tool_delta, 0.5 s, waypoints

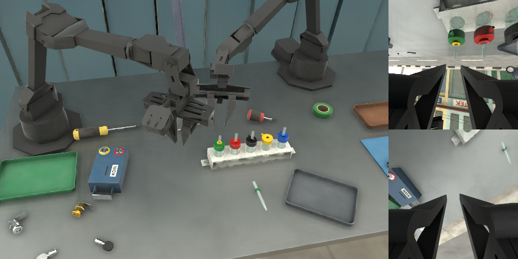R -31 558 565, 0 100 -6, 91 -2 -41, 20. L 71 617 685, -7 55 -83, 100 1 -8, 23. Camera 1567, 0 68 73, 100 -1 0

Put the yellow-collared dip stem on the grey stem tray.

R500500500500500500499 L520503527499501501500
